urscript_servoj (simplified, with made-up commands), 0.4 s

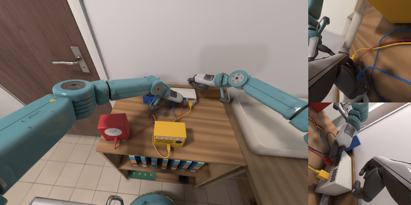R joints 73 38 -73 70 103 -30 -61, 669 -164 107, 45 14 -88, 36 87 32, 10, tips 18 29 107, 18 64 108, 6 44 74. L joints 81 7 -97 59 86 -31 -46, 606 -56 30, 41 1 -91, -4 100 0, 8, tips 19 -31 107, 18 -62 108, 6 -46 62. Torso joints 290. Base. Head 6 49. Camera 153 8 542, 66 7 -75, 10 -100 0
right: servoj([1.2708, 0.6660, -1.2743, 1.2267, 1.8001, -0.5231, -1.0651])
right: rq_move(229)
right: set_thumb([0.018, 0.029, 0.107])
right: set_index([0.018, 0.064, 0.108])
right: set_middle([0.006, 0.044, 0.074])
left: servoj([1.4121, 0.1143, -1.6857, 1.0212, 1.5044, -0.5413, -0.7970])
left: rq_move(233)
left: set_thumb([0.019, -0.031, 0.107])
left: set_index([0.018, -0.062, 0.108])
left: set_middle([0.006, -0.046, 0.062])
set_torso([0.290])
set_base([0.000, 0.000, 0.0000])
set_head([0.0989, 0.8506])

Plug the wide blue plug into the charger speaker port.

right: servoj([1.2692, 0.6638, -1.2724, 1.2219, 1.8035, -0.5245, -1.0708])
right: set_index([0.017, 0.064, 0.108])
right: set_middle([0.006, 0.044, 0.075])
left: servoj([1.4333, 0.1432, -1.7580, 1.1137, 1.4359, -0.4947, -0.6616])
left: rq_move(226)
left: set_thumb([0.019, -0.029, 0.107])
left: set_index([0.018, -0.064, 0.108])
set_base([0.000, 0.000, -0.0006])
set_head([0.0965, 0.8504])
